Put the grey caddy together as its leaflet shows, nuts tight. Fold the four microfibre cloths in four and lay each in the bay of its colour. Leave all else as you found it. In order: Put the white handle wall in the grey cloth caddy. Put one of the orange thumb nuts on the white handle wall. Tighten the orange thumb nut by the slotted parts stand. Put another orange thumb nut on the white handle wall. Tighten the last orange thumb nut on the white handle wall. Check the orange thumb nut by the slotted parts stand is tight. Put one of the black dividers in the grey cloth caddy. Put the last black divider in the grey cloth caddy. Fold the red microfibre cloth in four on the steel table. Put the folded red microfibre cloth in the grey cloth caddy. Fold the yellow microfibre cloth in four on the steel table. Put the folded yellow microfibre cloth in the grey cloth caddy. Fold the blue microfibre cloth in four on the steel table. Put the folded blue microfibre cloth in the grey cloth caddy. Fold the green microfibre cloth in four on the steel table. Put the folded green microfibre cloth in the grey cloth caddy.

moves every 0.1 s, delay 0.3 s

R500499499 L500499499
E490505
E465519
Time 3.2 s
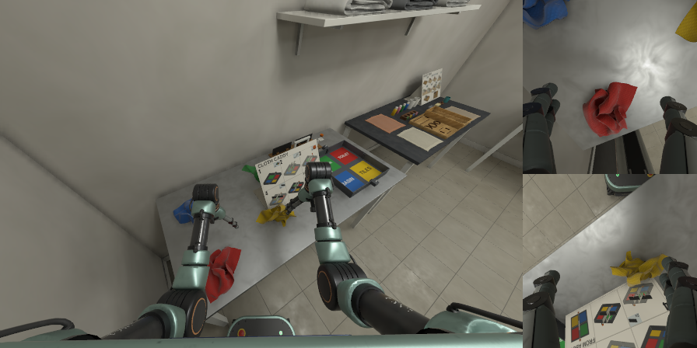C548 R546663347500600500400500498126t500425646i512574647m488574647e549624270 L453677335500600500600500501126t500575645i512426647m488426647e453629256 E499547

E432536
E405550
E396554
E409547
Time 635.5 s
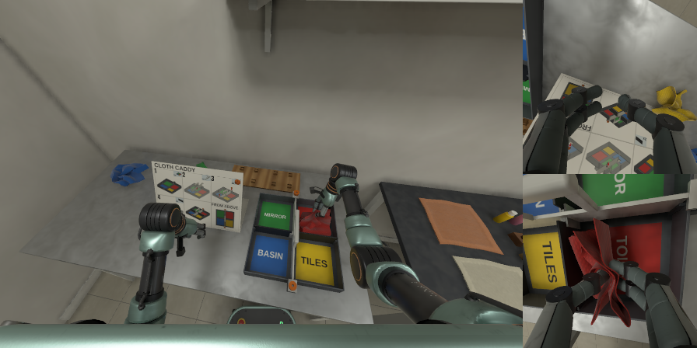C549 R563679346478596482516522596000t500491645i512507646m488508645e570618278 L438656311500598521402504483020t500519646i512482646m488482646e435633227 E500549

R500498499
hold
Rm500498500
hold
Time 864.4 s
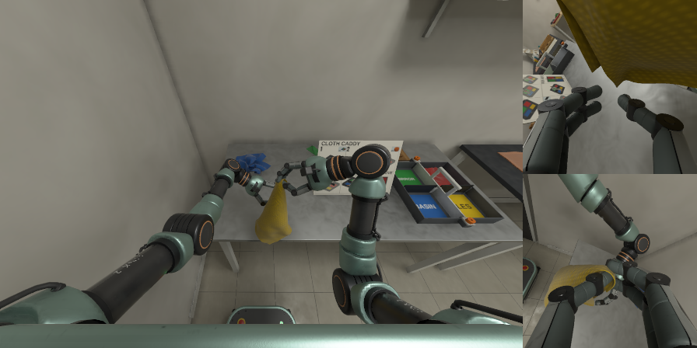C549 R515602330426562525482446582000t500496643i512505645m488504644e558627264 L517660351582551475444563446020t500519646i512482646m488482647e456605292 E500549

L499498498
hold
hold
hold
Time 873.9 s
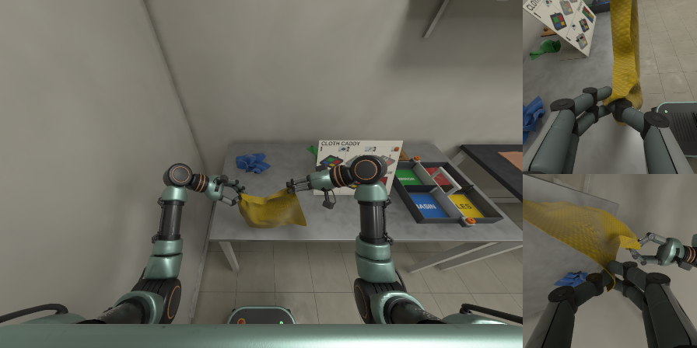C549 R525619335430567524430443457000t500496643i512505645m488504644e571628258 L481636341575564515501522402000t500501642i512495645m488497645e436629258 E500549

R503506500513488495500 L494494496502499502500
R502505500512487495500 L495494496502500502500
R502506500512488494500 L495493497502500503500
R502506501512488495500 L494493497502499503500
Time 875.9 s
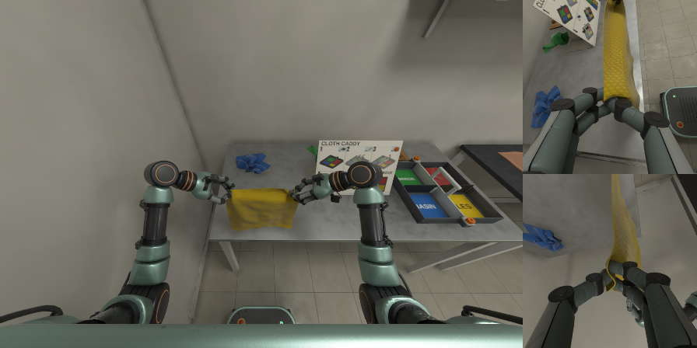C549 R529629338433570524468501405000t500496643i512505645m488504644e573628256 L472629338567570523500531405000t500501642i512495645m488497645e430629256 E500549

hold
hold
hold
hold
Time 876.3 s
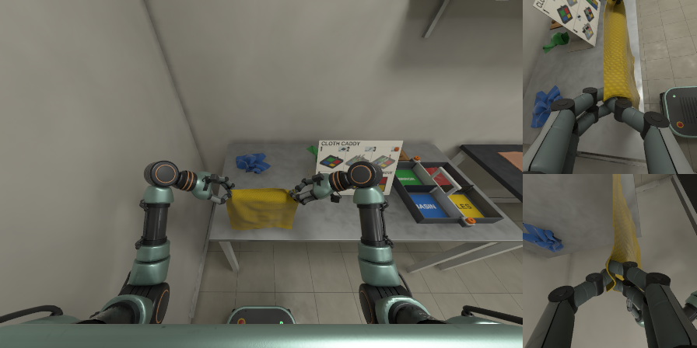C549 R529629338433570524468501405000t500496643i512505645m488504644e573628256 L472629338567570523500531405000t500501642i512495645m488497645e430629256 E500549

hold
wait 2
R501500492500498499500 L499500492
R502502485501497499500 L498501485499500501500
R502503478502496499500 L497502478
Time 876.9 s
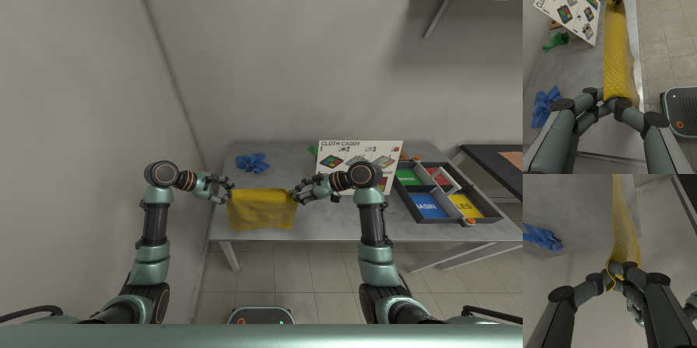C549 R529629338433570524468501405000t500496643i512505645m488504644e573628256 L472629338567570523500531405000t500501642i512495645m488497645e430629256 E500549

R502503474502496499500 L497503474498500500500
R503503472502496499500 L497504473
R503504473502496499500 L497504473498501500500
R502504474502496499500i500488494 L497503474498501500500
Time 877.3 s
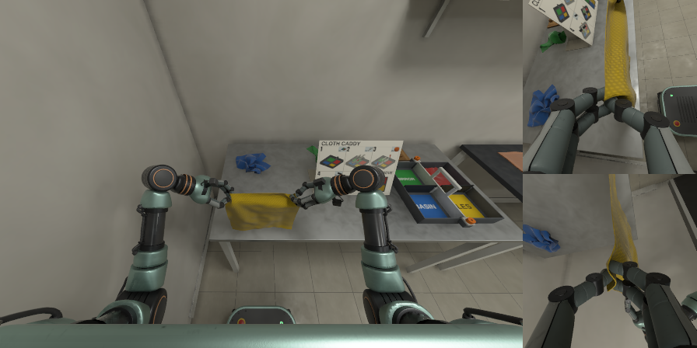C549 R530630332433571522472503404000t500496643i512505645m488504644e576629250 L472630332566571523500530405000t500501642i512495645m488497645e427630250 E500549

R502503475502496498500 L497503475498500500500
R503503477501496498500 L497503478498500500500
R502502482501497499500 L498502483
R502501490 L498500490
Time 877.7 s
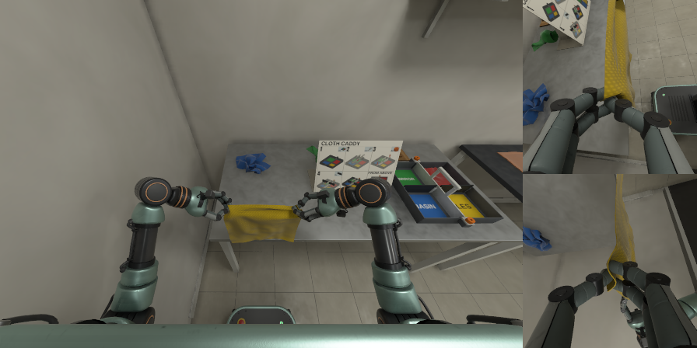C549 R530631321433571521477507403000t500496643i512505645m488504644e581630240 L471631321567572520500527404000t500501642i512495645m488497645e422631241 E500549

R501500497500499500500
hold
hold
hold
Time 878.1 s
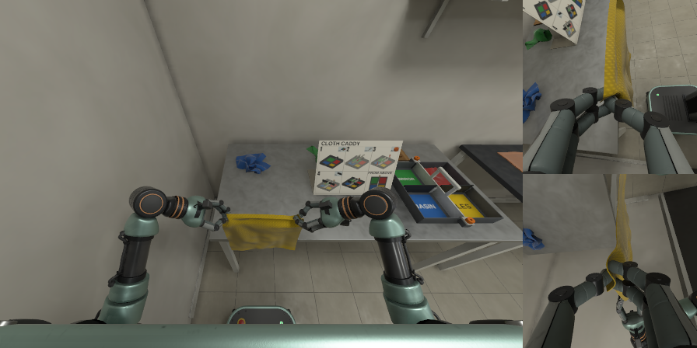C549 R531632316433572519480508402000t500496643i512505645m488504644e584629237 L470632316567572519500526403000t500501642i512495645m488497645e420630237 E500549

hold
hold
hold
hold
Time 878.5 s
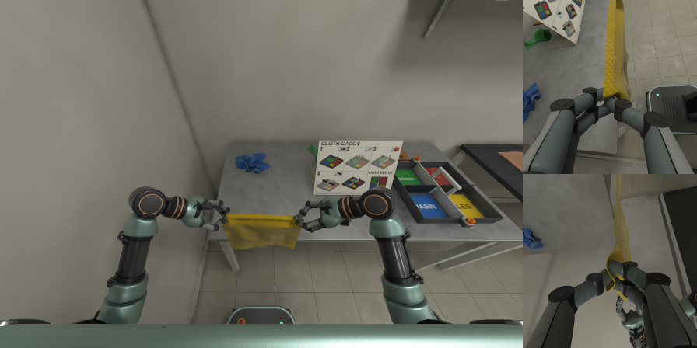C549 R531632315433572519481508402000t500496643i512505645m488504644e584629236 L470632316567572519499526403000t500501642i512495645m488497645e420630237 E500549

hold
hold
hold
hold
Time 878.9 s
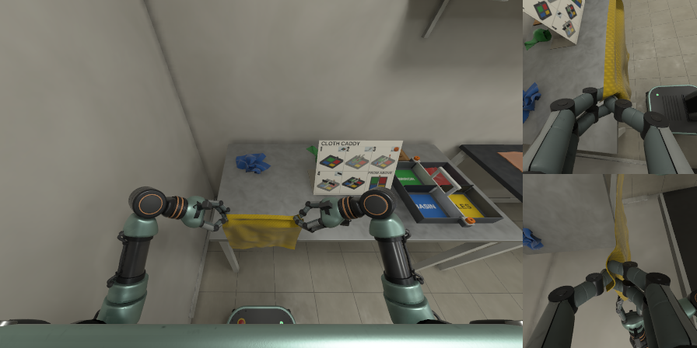C549 R531632316433572519481508402000t500496643i512505645m488504644e584629237 L470632316567572519499526403000t500501642i512495645m488497645e420630237 E500549

hold
hold
hold
hold
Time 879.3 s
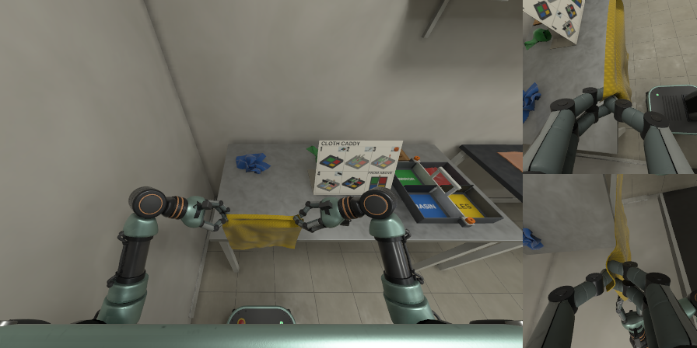C549 R531632316433572519481508402000t500496643i512505645m488504644e584629237 L470632316567572519499526403000t500501642i512495645m488497645e420630237 E500549

hold
hold
hold
hold
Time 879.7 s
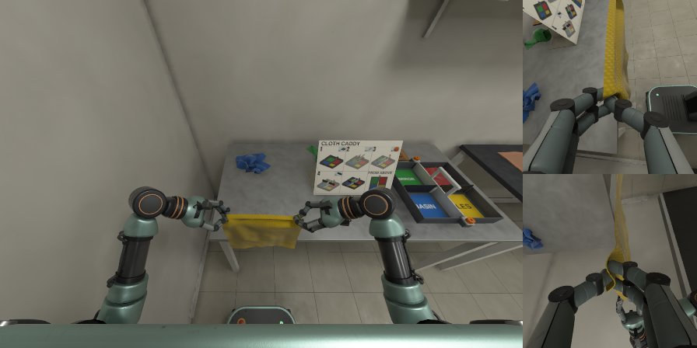C549 R531632316433572519481508402000t500496643i512505645m488504644e584629237 L470632316567572519499526403000t500501642i512495645m488497645e420630237 E500549

hold
R501511497 L499511497
R501524495 L499524495
R501531493 L499531493
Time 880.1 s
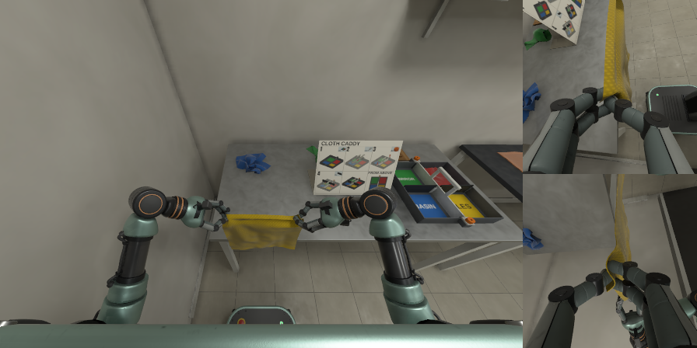C549 R531632316433572519481508402000t500496643i512505645m488504644e584629237 L470632316567572519499526403000t500501642i512495645m488497645e420630237 E500549

R501530493 L500530493
R501530494 L500530494
R501530497 L500529497500500499500
R501524510500501499500 L499523510
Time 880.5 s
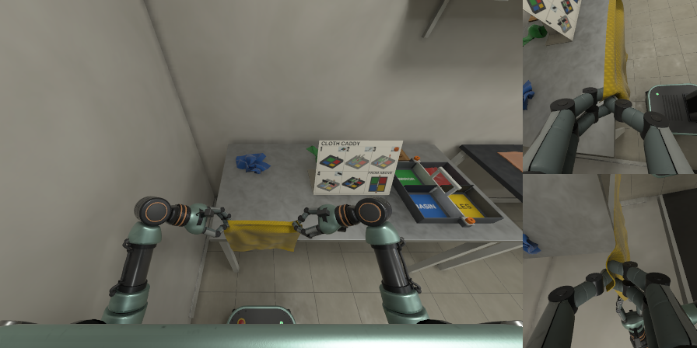C549 R531643314433572519481508402000t500496643i512505645m488504644e582630230 L470643314567572519500526403000t500501642i512495645m488497645e422631230 E500549

R501516524501501498500 L499516524
R500512533500501497500 L499513533
R501512535500501496500 L499512535
R501509533500502497500 L499508533502499500500
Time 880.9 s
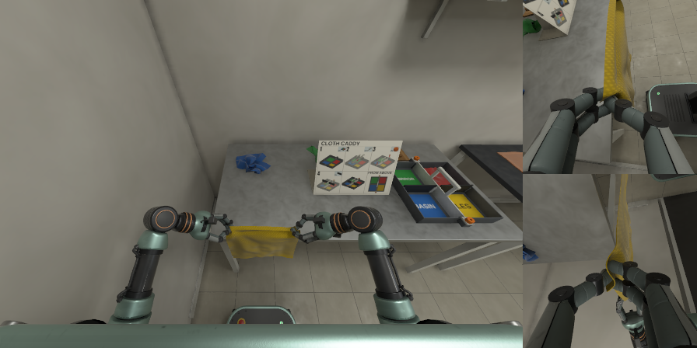C549 R531653317433572519481508402000t500496643i512505645m488504644e577631230 L470653318567571519500526403000t500501642i512495645m488497645e425632230 E500549

R501505529501503497500 L499504529504499500500
R501502527502503497500 L499502527505500501500
R500502527502503496500 L499502527504500501500
R501503528501503496500 L499503528504500500500
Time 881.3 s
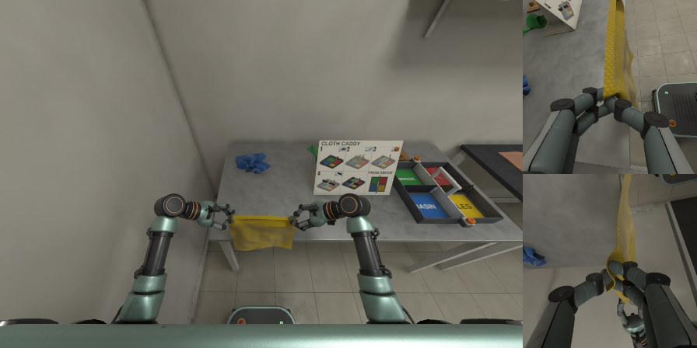C549 R531657330437575521479509403000t500496643i512505645m488504644e571632240 L470657330567571521500528404000t500501642i512495645m488497645e429632240 E500549

R501504529501504497500 L499504529505500500500
R501505532501505497500 L499506532506500500500
R501507534500505496500 L499508534506499500500
R501509536500505496500 L499509535506499500500
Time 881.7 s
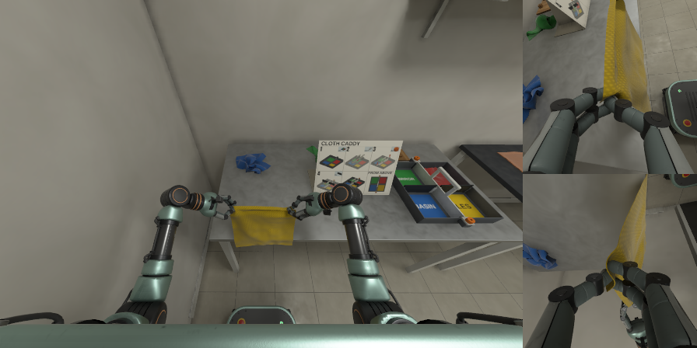C549 R531659342441577524476512404000t500496643i512505645m488504645e567631250 L470659342567570524500533406000t500501642i512495645m488497645e431631249 E500549

R501509535500506496500 L499509535506500500500
R501509530500506497500 L499509530506500500500
R501509524500506497500 L499509524506500500500
R501510520500506497500 L499509520505499500500
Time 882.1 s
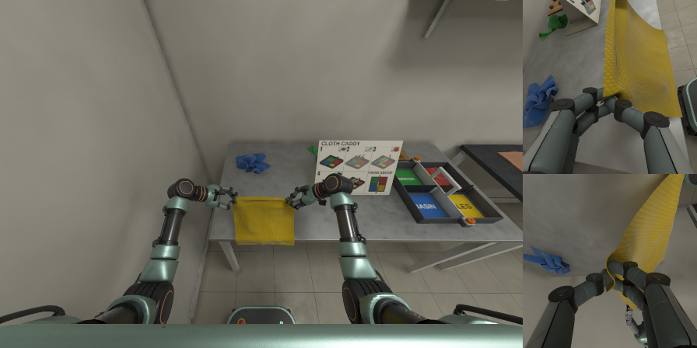C549 R531663356446579528469512406000t500496643i512505645m488504645e562628261 L471663356567568530500540408000t500501642i512495645m488497645e433628259 E500549

R501510519500506498500 L498509519505499501500
R501510519499506498500 L498510519505500501500
R501509519499505498500 L499510518504500500500
R501505513500503498500 L499505512503500500500
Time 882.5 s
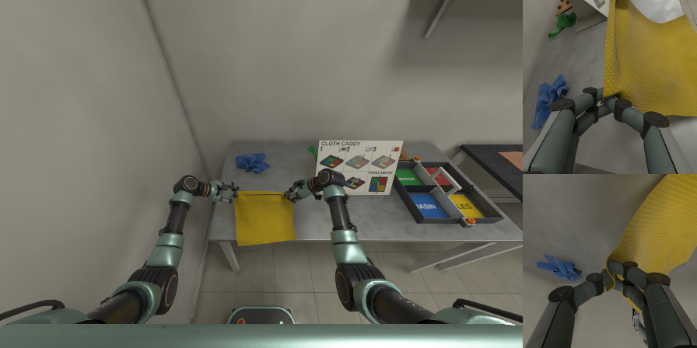C549 R531667365450581531463513408000t500496643i512505645m488504645e560625267 L471667365567566535500546411000t500501642i512495645m488497645e434626265 E500549

L498501505
R502499499500501499500
hold
hold
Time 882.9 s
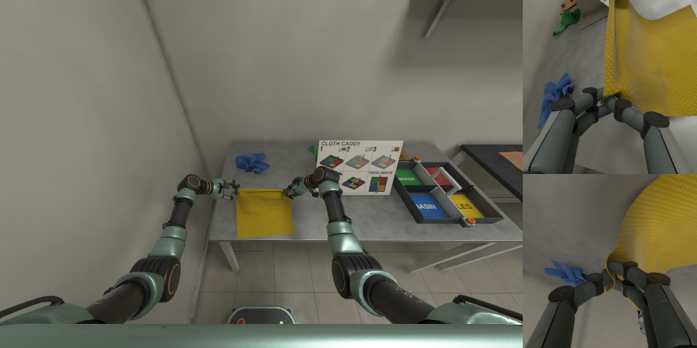C549 R531670370453582533459512410000t500496643i512505645m488504645e559623271 L471670370567564537500550413000t500501642i512495645m488497645e434624269 E500549

hold
R502499503 L499499504
R502499506 L500498508
R503499509 L500498512
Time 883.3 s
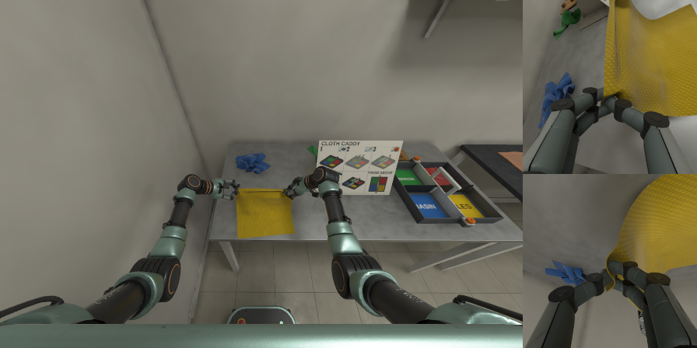C549 R531670370453582533459512410000t500496643i512505645m488504645e559623271 L471670370567564537500550413000t500501642i512495645m488497645e434624269 E500549

R503499510 L500498515
R503498510 L500498516
R503498509 L500497515
R503498508 L500497513
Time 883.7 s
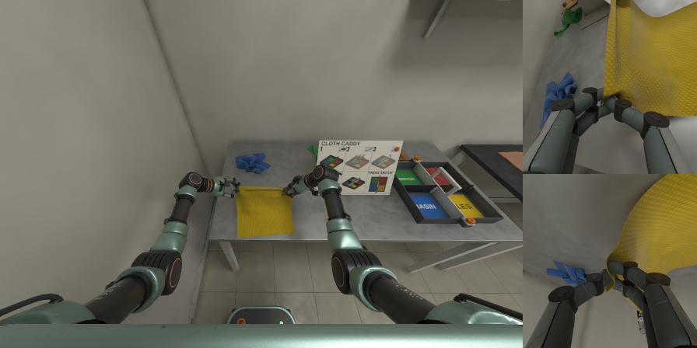C549 R531670373453582533459512410000t500496643i512505645m488504645e559621274 L471670375567564537500550413000t500501642i512495645m488497645e435621274 E500549

R503499506 L500498510
L499498505
R502498501
hold
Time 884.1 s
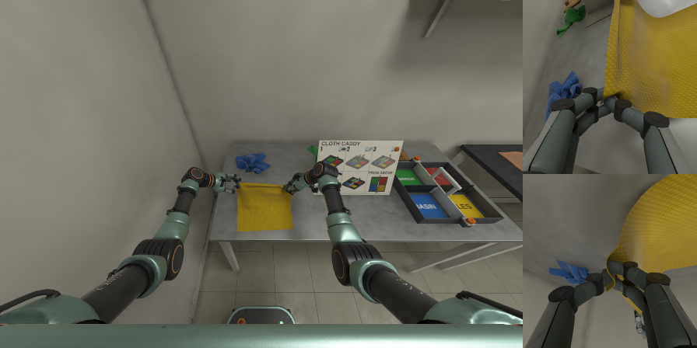C549 R532670377453582533459512410000t500496643i512505645m488504644e559619277 L472670380567564537500550413000t500501642i512495645m488497645e436617280 E500549

hold
hold
R502503495501501500500 L499502489503500500500
R502507490502501500500 L499506479505500500500
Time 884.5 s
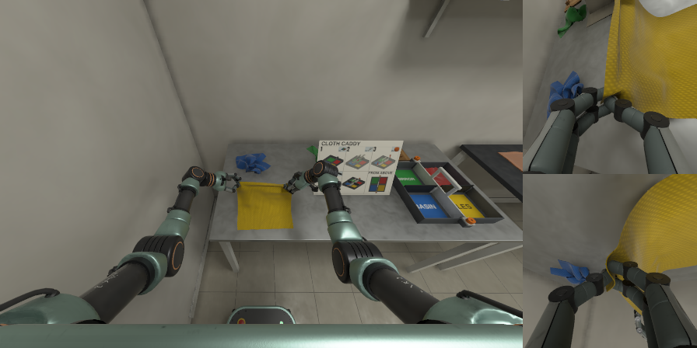C549 R532670377453582533459512410000t500496643i512505645m488504645e559619278 L472670381567564537500550413000t500501642i512495645m488497645e436617281 E500549

R502510486502501500500 L499509472506500500500
R502508486502501500500 L499507472507500500500
R502509488502501499500 L499508472507500500500
R502510488503501499500 L500509472507500500500
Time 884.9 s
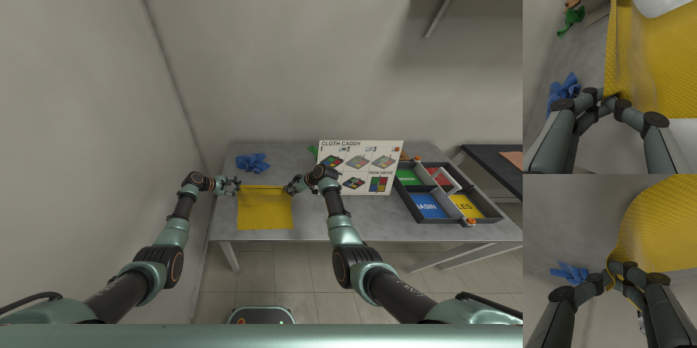C549 R532673374453581535458514410000t500496643i512505645m488504645e559622274 L472673374567562540500554416000t500501642i512495645m488497645e435622272 E500549

R502512484503501500500 L499512474508500500500
R503514479503502501500 L500514475508500500500t500487493i500513494
R503515476502502501500 L500514475508500500500
R503515475502503500500 L500514474508501500500m500512494
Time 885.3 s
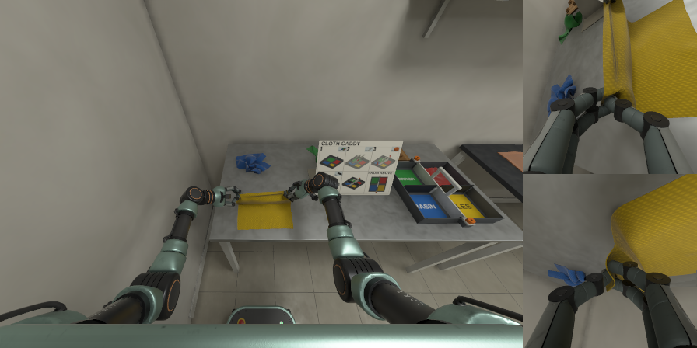C549 R532677369453580538457517411000t500496643i512505645m488504645e560625267 L472677364567558547500562422000t500501642i512495645m488497645e435629258 E500549

R503516475502503500500 L499516474509501500500t500486492
R502517475502502501500 L499518475509500499500
R502518476502502501500 L500519474510500499500
R502518476502502500500 L500518474510500500500
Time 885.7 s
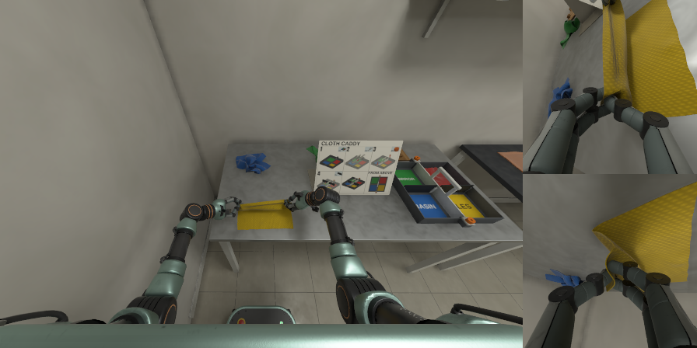C549 R532683360453578542454519413000t500496643i512505645m488504645e560630256 L473683355567553552500571429000t500501642i512495646m488497645e435632247 E500549

R502516477501502500500 L499516476509500500500
R502514479500502501500 L499514479508500500500
R502514482500502501500 L498513480508500500500
R501514483500502501500 L499512482508500500500
